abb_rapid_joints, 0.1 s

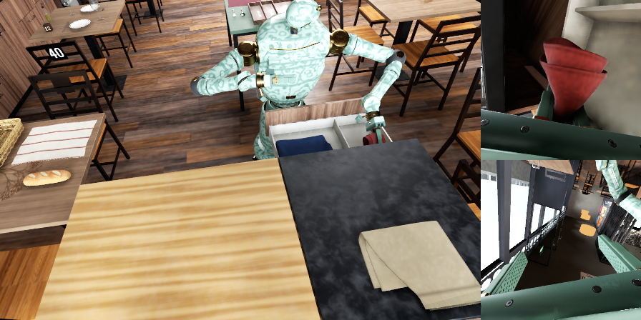R joints 83 62 -51 126 147 -30 115, 491 -79 1070, 18 98 4, -87 18 -45, 110. L joints 72 70 -84 116 20 -54 8, 609 343 715, 82 1 -58, -58 1 -82, 17. Torso joints 147. Base. Camera 1580 -350 1780, -68 0 -74, 10 99 -9
T_ROB_R: MoveAbsJ [83.1,61.6,-51.3,126.4,146.7,-29.6,114.6], vmax, fine, tool0;
T_ROB_R: g_MoveTo 110.0;
T_ROB_L: MoveAbsJ [72.3,70.1,-84.2,115.7,19.8,-54.0,8.1], vmax, fine, tool0;
T_ROB_L: g_MoveTo 17.1;
Set_torso [146.6];
Set_base [0.0,0.0,0.0];

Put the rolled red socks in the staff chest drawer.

T_ROB_L: MoveAbsJ [71.8,70.4,-84.7,116.0,21.4,-54.1,7.5], vmax, fine, tool0;
T_ROB_L: g_MoveTo 12.6;
